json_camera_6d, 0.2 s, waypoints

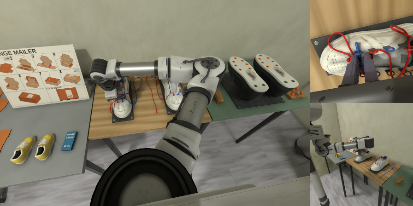R -199 -33 675, -2 38 93, -20 -91 36, 11. Base. Head -9 54. Camera 619, 0 -59 -80
{"arm": {"position": [-0.199, -0.033, 0.675], "rotation": [-0.979, 0.179, -0.096, -0.202, -0.909, 0.365], "gripper": 0.011}, "base": [0.000, 0.000, 0.000], "head": [-0.164, 0.934]}

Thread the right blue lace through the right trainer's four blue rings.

{"arm": {"position": [-0.198, -0.032, 0.674], "rotation": [-0.980, 0.180, -0.087, -0.200, -0.912, 0.359], "gripper": 0.012}, "base": [0.000, 0.000, -0.001], "head": [-0.157, 0.929]}
